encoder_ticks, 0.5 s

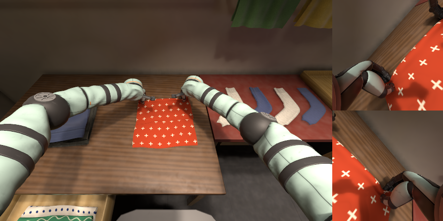R joints 72 19 -57 44 54 -59 60, 698 -94 771, 0 0 -100, 100 3 0, 11, tips 13 30 102, 17 51 103, 3 56 104. L joints 83 31 -91 57 68 -51 80, 679 125 770, -1 0 -100, -100 -3 1, 8, tips 14 -32 101, 17 -50 103, 3 -56 103. Torso joints 214. Base. Head 0 41. Camera 160 0 1331, 63 0 -77, 0 -100 0
2866,2269,1402,2544,2658,1374,2730,11,13,30,102,17,51,103,3,56,104,2988,2402,1009,2693,2823,1471,2961,8,14,-32,101,17,-50,103,3,-56,103,214,0,0,2048,2049,2519

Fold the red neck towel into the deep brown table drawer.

2854,2285,1402,2586,2650,1357,2755,0,17,57,89,16,32,96,4,43,100,2987,2415,1007,2726,2805,1462,2990,0,17,-58,88,16,-32,95,3,-44,100,214,0,0,2048,2049,2518
